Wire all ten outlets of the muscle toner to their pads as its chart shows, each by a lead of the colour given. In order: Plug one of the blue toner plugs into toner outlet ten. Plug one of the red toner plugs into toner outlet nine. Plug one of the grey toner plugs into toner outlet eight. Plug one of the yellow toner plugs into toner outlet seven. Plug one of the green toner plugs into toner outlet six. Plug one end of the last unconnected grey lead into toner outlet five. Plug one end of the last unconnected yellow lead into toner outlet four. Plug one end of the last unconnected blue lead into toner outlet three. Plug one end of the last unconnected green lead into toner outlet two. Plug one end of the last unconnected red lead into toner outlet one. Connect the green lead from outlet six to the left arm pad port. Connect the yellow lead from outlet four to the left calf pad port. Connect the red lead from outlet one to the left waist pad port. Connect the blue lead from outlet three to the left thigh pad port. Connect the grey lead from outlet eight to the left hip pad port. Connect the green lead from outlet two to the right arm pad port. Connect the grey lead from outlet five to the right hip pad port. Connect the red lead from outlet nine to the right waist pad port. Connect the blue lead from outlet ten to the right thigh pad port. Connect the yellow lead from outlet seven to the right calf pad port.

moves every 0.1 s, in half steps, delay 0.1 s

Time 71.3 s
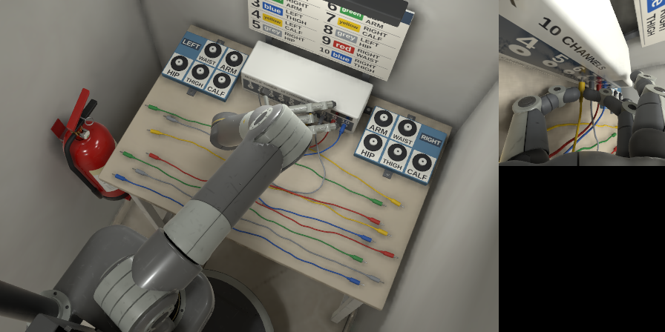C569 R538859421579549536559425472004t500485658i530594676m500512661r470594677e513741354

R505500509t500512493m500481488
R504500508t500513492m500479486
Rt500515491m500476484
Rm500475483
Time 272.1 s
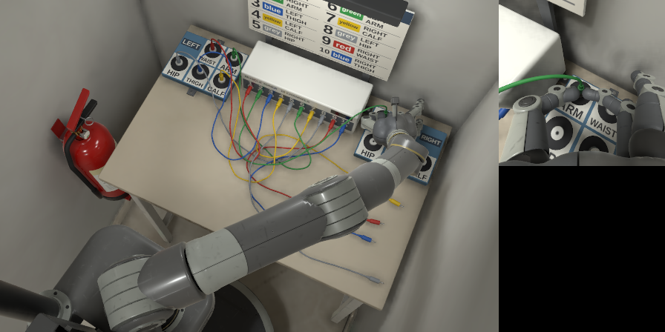C569 R593857422503568573600494501004t500484660i530595676m500511662r470595676e538744320

R500500503503500500500t500494499i500512494m500508499r500512494
R499500504511500499500t500497499i500517491m500506499r500520489
R501500506520502498500t500499499i500517490m500503499r500520488
R501500506525502497500t500500499i500515490r500516489
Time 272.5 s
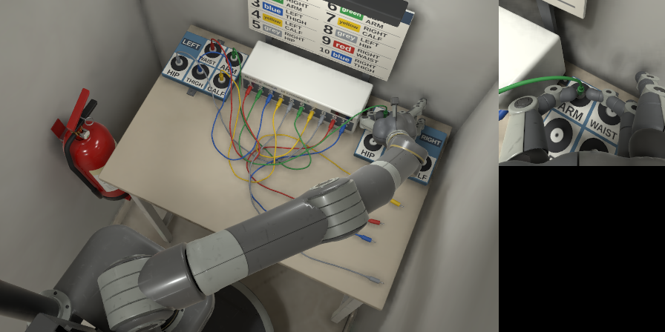C569 R593856422504565576600494501016t500479659i530605672m500518661r470605671e539745317

R501498508527500496500i500513490r500511491
R500498510527500499500i500510492r500507494
R500498510524502499500t500505500i500505495m500495500r500505496
R502500504517502498500m500494500
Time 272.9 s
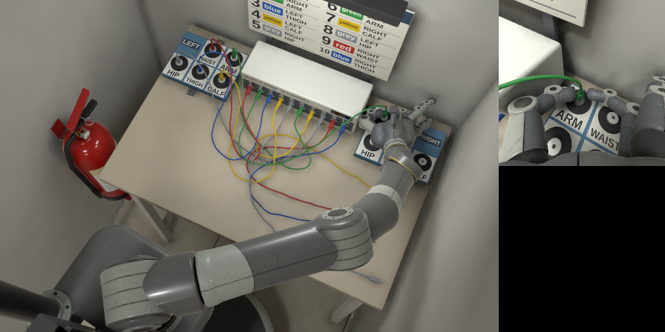C569 R593856425506548588600492498016t500479658i530622660m500518661r470623659e543759305

Rt500505500
Rt500499500m500494500
Rt500502498i500504496m500494496r500499501
R498502499t500508494i500502499m500485490r500496504
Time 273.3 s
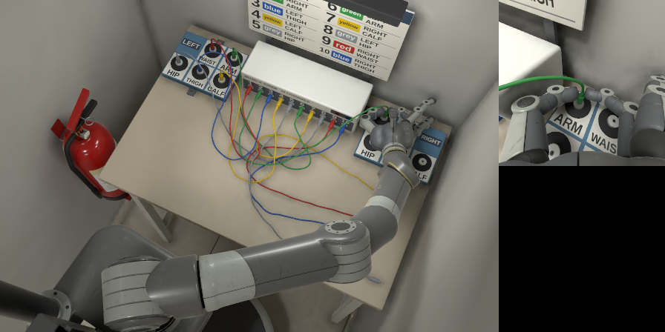C569 R594855425506543590600491497008t500482658i530619662m500514661r470625657e543762303

Rt500515490i500498502m500478484r500492507
Rt500516490i500494504m500477484r500491507
Rt500516491i500492506m500477485r500492507
R500504497t500515492i500492506r500492506
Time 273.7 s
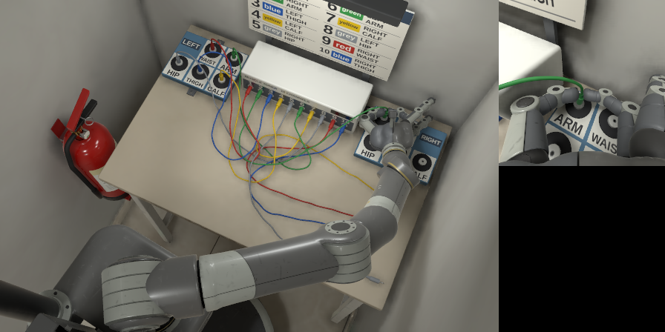C569 R594856425506543590600491497004t500484656i530617664m500511658r470618663e543762303

R500510497i500492505m500476485r500492505
R500516497i500493505r500492505
R500522497i500495503r500494504
R500526497i500496502r500493504
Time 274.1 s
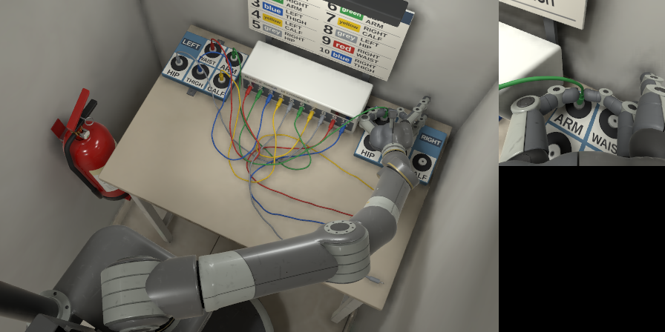C569 R594856425506543590600491497004t500484656i530607671m500512658r470607670e543763303

R500530497i500499500
R500532497i500498501r500497502
R501528496i500496502r500497501
hold
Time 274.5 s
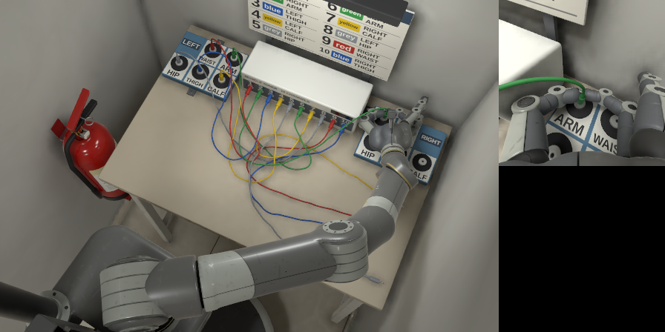C569 R593857426507543590600491497003t500486655i530604672m500512659r470601674e543764304

hold
Ri500495502r500497501
R501526493r500496502
R504526493i500495503
Ri500493503
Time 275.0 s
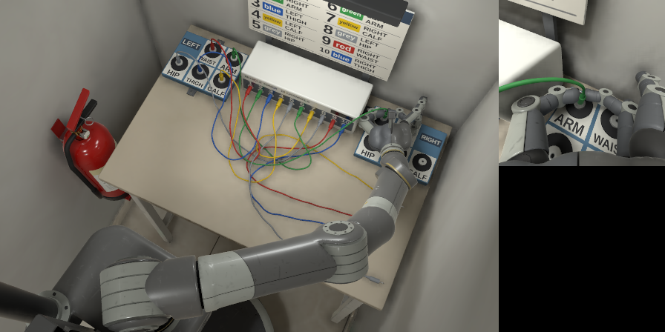C569 R593857426507543590600491496003t500486655i530601673m500511659r470595676e543764304

R502526491
R500526490i500495502
R498526490i500496502m500476484
R497526495
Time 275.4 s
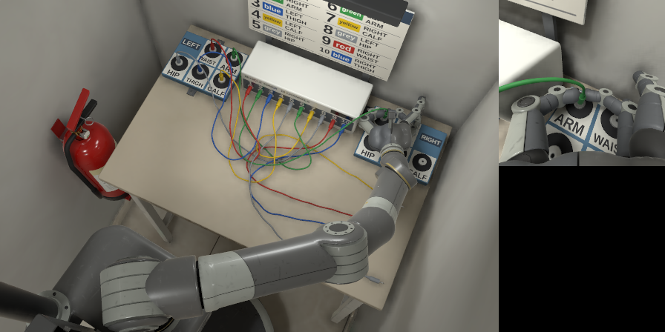C569 R593857426507543590600491496003t500486655i530598675m500512659r470595677e543764303

R498526496
R503526497
hold
R502526494
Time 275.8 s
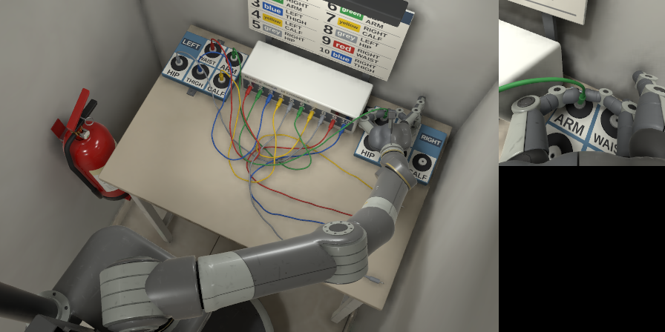C569 R593857426508543590600491496003t500486655i530597675m500512659r470595677e543764304

R501526493
hold
R501526493
hold
R501524493
R501514493
